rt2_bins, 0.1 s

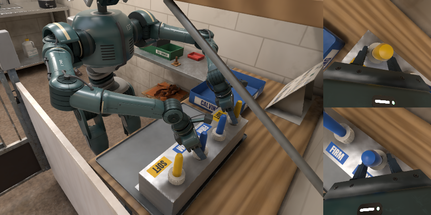R 628 -64 149, 36 41 -84, 76 -65 1, 54. L 630 207 147, 48 25 -84, 45 -89 0, 53. Base. Camera 844 -551 690, -52 62 -58, 75 67 5

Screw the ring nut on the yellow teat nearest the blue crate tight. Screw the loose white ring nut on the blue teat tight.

0 128 128 128 127 128 102 144 128 128 128 129 128 102 143 128 128 128
